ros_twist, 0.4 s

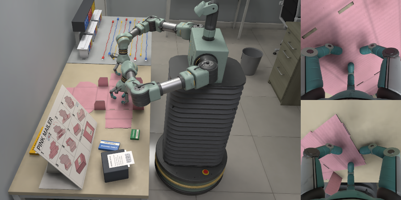R 520 -180 8, -1 21 -98, -84 -54 -11, 47, tips 0 -31 133, 28 16 133, -27 15 133. L 517 92 6, 26 1 -97, 96 6 26, 47, tips 0 32 133, 27 -15 131, -27 -15 131. Base. Camera 339 1412 1105, 0 -77 -64, -100 -2 3

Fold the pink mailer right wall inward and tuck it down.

right_twist: {linear: {x: -0.004, y: 0.029, z: 0.021}, angular: {x: 0.29, y: -0.09, z: 0.00}}
right_gripper: {position: 0.047}
right_thumb: {thumb_x: 0.000, thumb_y: 0.000, thumb_z: 0.000}
right_index: {index_x: 0.000, index_y: 0.000, index_z: 0.000}
right_middle: {middle_x: 0.000, middle_y: 0.000, middle_z: 0.000}
left_twist: {linear: {x: -0.002, y: -0.001, z: -0.004}, angular: {x: 0.00, y: 0.00, z: 0.00}}
left_gripper: {position: 0.048}
left_thumb: {thumb_x: 0.000, thumb_y: 0.000, thumb_z: 0.000}
left_index: {index_x: 0.000, index_y: -0.003, index_z: 0.003}
left_middle: {middle_x: 0.000, middle_y: -0.001, middle_z: 0.003}
cmd_vel: {linear: {x: 0.000, y: 0.000}, angular: {z: 0.000}}
